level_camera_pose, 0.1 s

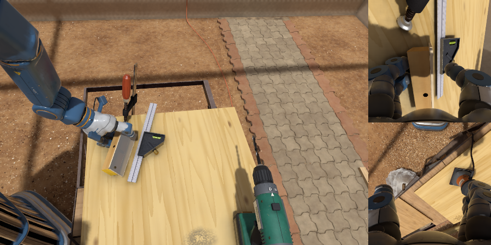R -253 394 -105, 0 100 0, 58 0 82, 115, tips 0 -72 116, 15 70 117, -15 70 117. L -142 648 404, 64 77 7, 77 -63 -9, 54, tips 0 36 116, 15 -38 117, -15 -42 117. Camera 1528, 7 81 58, 100 -8 0
R437599224500600500558500582115t500500500i500500500m500500500 L465662351564577507577437491054t500500500i500500500m500500500

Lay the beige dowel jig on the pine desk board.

L464663351564577508577437490060i500504500m499484499
